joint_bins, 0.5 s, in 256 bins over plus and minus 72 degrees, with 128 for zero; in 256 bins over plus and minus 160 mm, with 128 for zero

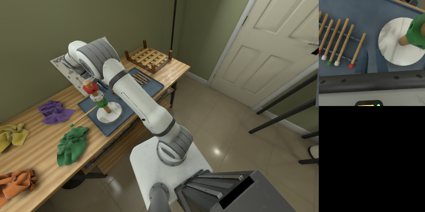R joints -25 47 71 -11 88 -20, 589 206 134, -31 -35 -88, -75 66 0, 16. Torso joints 505. Base. Camera -14 117 673, 48 -26 -84, -47 -88 0

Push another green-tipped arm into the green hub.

151 131 136 137 109 142 38 128 128 128 128
